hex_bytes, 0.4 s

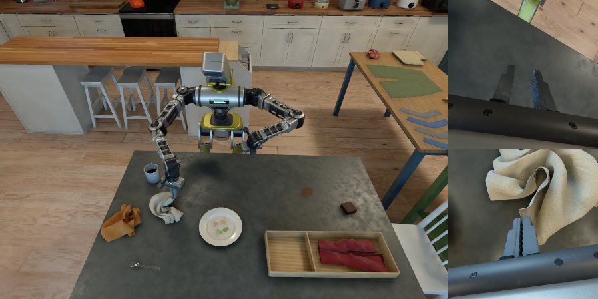R -273 1117 857, -4 99 -13, -94 1 35, 2. L 133 1038 1110, -7 87 49, 98 -4 21, 26. Base. Camera 1210, -1 68 73, 100 1 0

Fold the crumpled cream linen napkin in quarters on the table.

8107DD4A68C185F648FF0800800800800800800C38800800800
